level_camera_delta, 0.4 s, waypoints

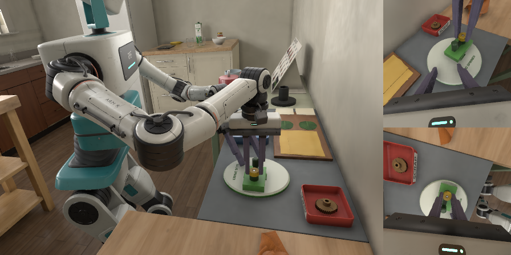R 136 428 612, 0 100 0, -98 0 19, 25. L 151 466 727, 31 72 -62, -90 0 -44, 64. Base. Camera 497, -4 42 91, 99 10 0

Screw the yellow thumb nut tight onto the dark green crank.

R502501499500502500511 L499515502503500501501 B500500500
